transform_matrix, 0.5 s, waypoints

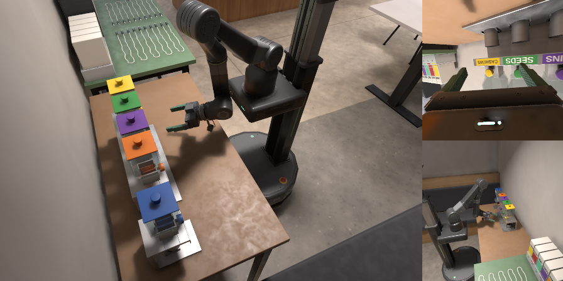R 510 54 130, 87 -40 -28, 42 91 2, 110. Base. Camera 652 853 912, -24 -61 -76, -92 39 -1
matrix: -0.250 0.417 0.874 0.510 0.133 0.909 -0.396 0.054 -0.959 0.018 -0.282 0.130; gripper: 0.110
base: 0.000 0.000 0.000

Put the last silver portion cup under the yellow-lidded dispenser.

matrix: -0.248 0.418 0.874 0.508 0.132 0.908 -0.397 0.055 -0.960 0.017 -0.280 0.131
